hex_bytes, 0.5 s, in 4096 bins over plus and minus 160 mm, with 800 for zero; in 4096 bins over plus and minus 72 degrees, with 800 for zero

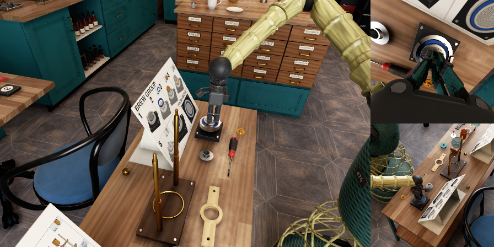R 141 632 833, -1 100 1, 14 -1 99, 9. Camera 718, 2 63 78, 100 -3 0

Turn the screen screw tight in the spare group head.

83B78F8028027FCE2DFF3
